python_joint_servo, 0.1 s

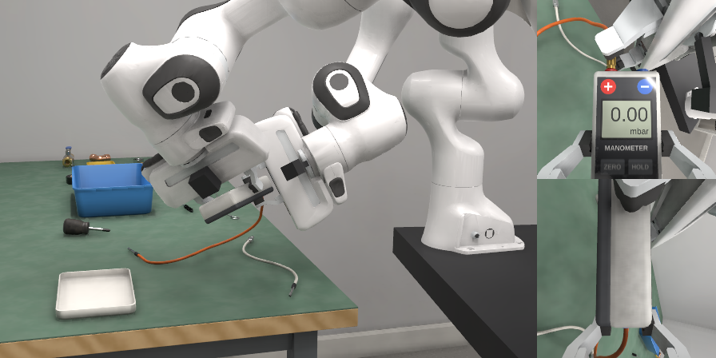R joints 70 12 -30 133 -120 35 -105, 534 -21 145, 90 5 -44, 43 -24 87, 30. L joints -4 38 32 89 10 87 94, 572 63 157, -62 -22 -76, -76 42 50, 65. Camera 622 1207 418, -9 -98 -20, -100 9 1
right.servo_j([1.222, 0.218, -0.516, 2.329, -2.096, 0.619, -1.827])
right.gripper.move(0.030)
left.servo_j([-0.068, 0.655, 0.562, 1.554, 0.174, 1.523, 1.640])
left.gripper.move(0.065)

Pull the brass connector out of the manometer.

right.servo_j([1.223, 0.213, -0.516, 2.332, -2.095, 0.620, -1.830])
right.gripper.move(0.000)
left.servo_j([-0.068, 0.655, 0.563, 1.553, 0.175, 1.525, 1.640])
left.gripper.move(0.055)
